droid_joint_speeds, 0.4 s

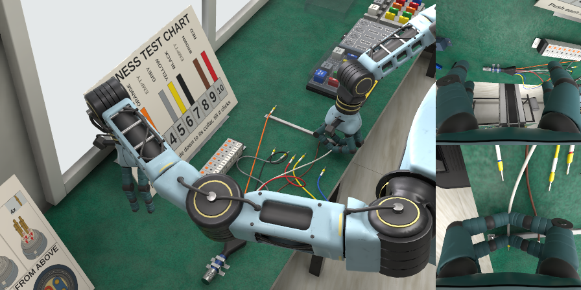R joints 88 77 -122 129 69 -59 60, 330 -263 10, 3 10 -99, 100 -7 2, 0, tips 19 -5 109, 19 5 109, -19 5 108, -19 -5 108. L joints 79 19 -65 45 82 -111 127, 560 182 172, -31 -14 -94, 21 -97 8, 112, tips 19 66 131, 19 -66 131, -19 -66 131, -19 66 131. Torso joints 652. Base. Camera 16 854 1121, 36 -61 -70, -85 -52 1

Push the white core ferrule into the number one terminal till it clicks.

[0.09, 0.18, 0.10, 0.08, 0.28, 0.06, -0.21, 1.00, 0.000, 0.003, -0.004, 0.000, -0.005, -0.006, 0.000, -0.006, -0.009, 0.000, 0.006, -0.009, 0.00, 0.01, 0.00, 0.01, 0.00, 0.00, 0.01, 0.00, 0.000, 0.000, 0.000, 0.000, 0.000, 0.000, 0.000, 0.000, 0.000, 0.000, 0.000, 0.000, 0.000, 0.000, 0.000, 0.000]
